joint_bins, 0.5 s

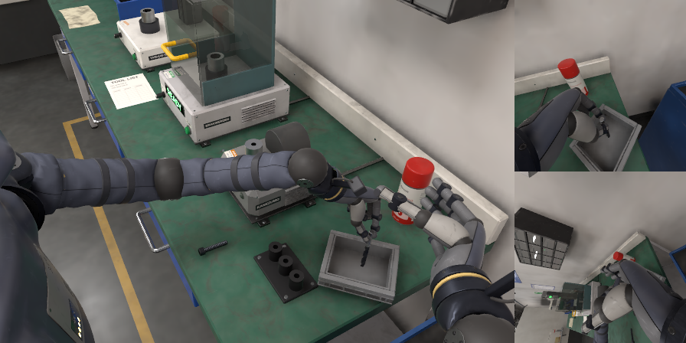R joints 51 36 -6 103 -91 71 -88, 566 -166 445, 0 100 8, 93 4 -38, 96, tips 15 -12 123, 21 106 124, 4 106 125, -13 107 122, -28 104 102. L joints 60 11 -50 77 32 -72 64, 687 -15 138, 6 -42 -91, -99 -15 0, 0, tips 15 -36 124, 16 -55 126, 6 -45 63, -10 -43 56, -22 -42 51. Torso joints 707. Camera 201 -424 834, 36 66 -66, 88 -48 0

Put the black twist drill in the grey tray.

128 128 128 128 128 128 128 255 128 128 128 128 128 128 128 128 128 128 128 128 128 128 128 125 127 126 126 124 132 128 0 128 128 128 128 128 128 128 128 128 128 128 128 128 128 128 128
